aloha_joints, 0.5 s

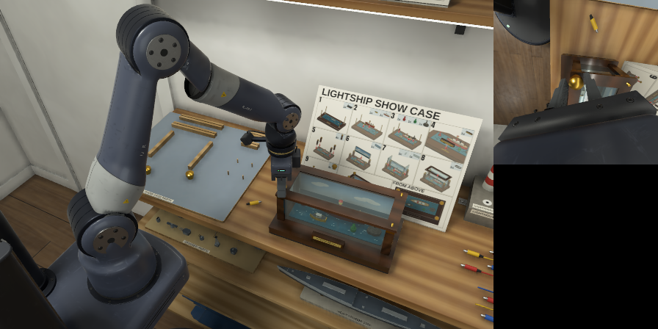R joints 31 34 95 0 51 -146, 419 -218 142, 0 0 -100, 91 42 0, 33. Torso joints 575. Base. Camera -258 -539 877, 64 40 -66, 48 -88 -6
[0.545, 0.588, 1.660, -0.001, 0.896, -2.553, 0.30, 0.575, 0.000, 0.000, 0.000]

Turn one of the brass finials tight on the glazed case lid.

[0.544, 0.589, 1.659, -0.002, 0.896, -2.744, 0.00, 0.575, 0.000, 0.000, 0.000]
